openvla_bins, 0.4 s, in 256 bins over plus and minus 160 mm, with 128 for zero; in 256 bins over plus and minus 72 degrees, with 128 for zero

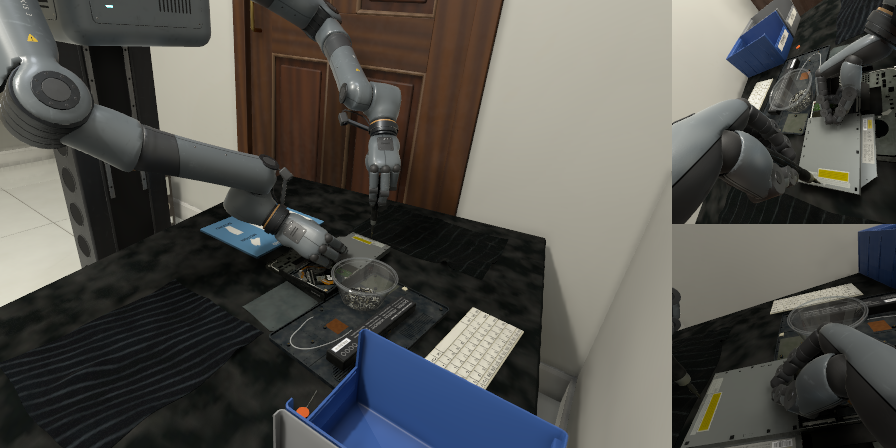R 6 57 861, 59 41 70, 58 39 -72, 0, tips 17 42 123, 24 53 125, 6 44 71, -13 41 63. L 87 -59 900, -3 90 43, -6 -43 90, 8, tips 16 -34 123, 24 -58 124, 6 -59 124, -14 -43 56. Base. Camera 960, 7 -90 -44

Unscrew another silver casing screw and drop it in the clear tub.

128 128 128 128 128 128 0 128 128 128 128 128 128 128 128 128 128 128 128 127 128 129 123 184 156 0 128 128 128 128 128 128 128 128 128 128 128 128 128 128 128
